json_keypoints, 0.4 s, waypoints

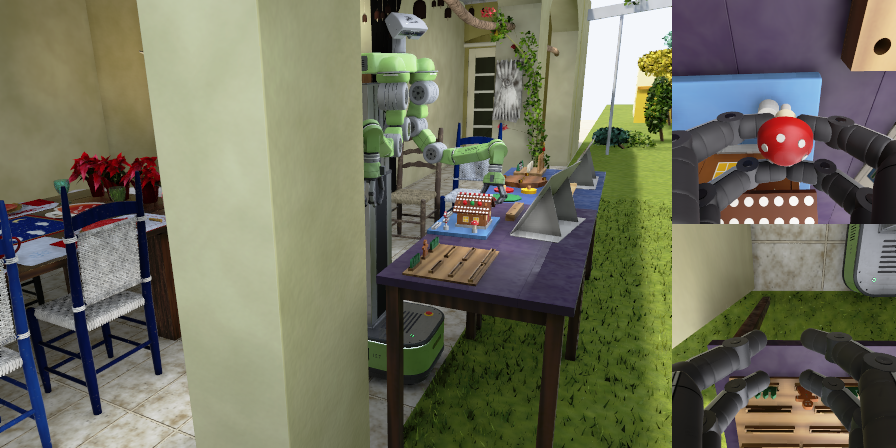R 145 -568 1014, 1 -1 -100, -1 100 -1, 25, tips 18 -20 147, 18 21 147, -18 20 147, -18 -20 146. L 447 72 877, 0 -25 -97, 100 -5 1, 9, tips 18 13 130, 18 -12 130, -18 -4 130, -18 8 130. Base. Camera 890 -2220 1447, -46 84 -27, 88 47 -4
{"right": {"points": [143.7, -567.5, 1133.6, 144.8, -590.7, 1013.7, 144.3, -545.8, 1013.4], "thumb": [18.2, -20.2, 146.7], "index": [18.4, 20.7, 146.8], "middle": [-18.4, 20.0, 146.6], "ring": [-18.4, -20.0, 146.4]}, "left": {"points": [447.7, 101.7, 993.4, 461.7, 71.5, 877.2, 432.6, 73.0, 876.9], "thumb": [18.1, 13.0, 130.2], "index": [18.4, -12.2, 130.3], "middle": [-18.4, -3.7, 130.4], "ring": [-18.4, 7.7, 130.4]}, "base": [0.0, 0.0, 0.000]}

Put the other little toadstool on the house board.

{"right": {"points": [143.7, -567.4, 1133.6, 144.7, -590.3, 1013.7, 144.3, -546.1, 1013.4], "thumb": [18.2, -19.8, 146.1], "index": [18.4, 20.6, 147.1], "middle": [-18.4, 19.7, 146.7], "ring": [-18.4, -20.3, 146.5]}, "left": {"points": [428.8, 72.2, 974.1, 439.5, 41.7, 858.1, 419.5, 41.6, 858.0], "thumb": [18.1, 6.2, 126.3], "index": [18.4, -1.7, 124.4], "middle": [-18.4, 5.7, 124.8], "ring": [-18.4, -1.8, 124.9]}, "base": [0.0, 0.1, 0.001]}
